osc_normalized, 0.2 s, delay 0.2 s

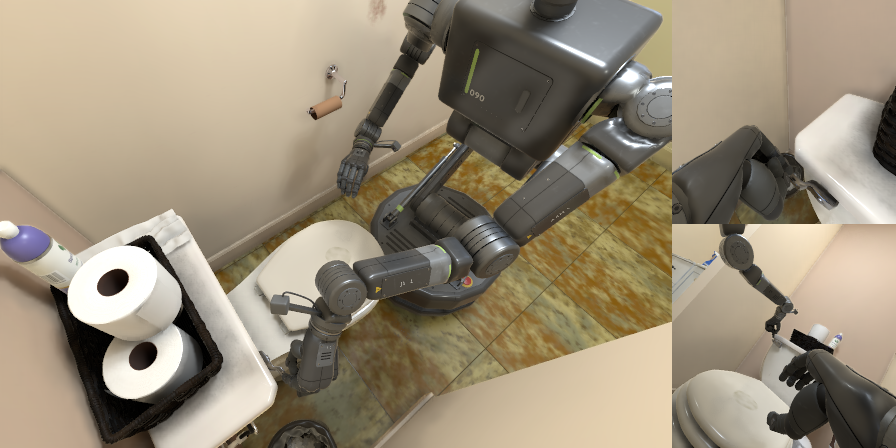R 273 -215 541, 64 40 -66, 58 31 75, 45, tips 15 16 125, 21 77 126, 4 77 125, -12 78 122, -28 80 109. L 741 74 663, 42 -32 -85, -52 -85 7, 0, tips 21 -44 80, 18 -48 125, 6 -44 75, -10 -41 67, -22 -38 59. Camera 748 189 1350, -37 -37 -85, -74 68 3

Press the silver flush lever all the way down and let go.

[-0.005, 0.005, 0.005, 0.000, 0.000, 0.000, 0.06, 0.000, 0.000, 0.000, 0.000, 0.000, 0.000, 0.000, 0.000, 0.000, 0.000, 0.000, 0.000, 0.000, 0.000, 0.000, -0.015, -0.019, -0.089, 0.000, 0.000, 0.000, 1.00, 0.000, 0.000, 0.000, 0.000, 0.000, 0.000, 0.000, 0.000, 0.000, 0.000, 0.000, 0.000, 0.000, 0.000, 0.000]
